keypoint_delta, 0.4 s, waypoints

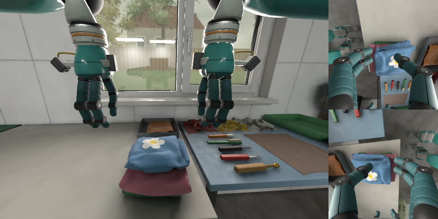R 100 80 251, -4 100 8, 0 8 -100, 45, tips 0 -32 145, 12 31 147, -12 30 147. L -139 83 254, 2 100 8, 1 -8 100, 45, tips 0 32 146, 12 -31 147, -12 -30 147. Base. Head 0 15. Camera 1086, 0 26 97, 100 0 0

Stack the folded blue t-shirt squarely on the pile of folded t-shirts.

R514483525505505486506495477t500501500i500500500m500500500 L484481525495507485495496475t500500500i500500500m500500500 B500500500 E501500
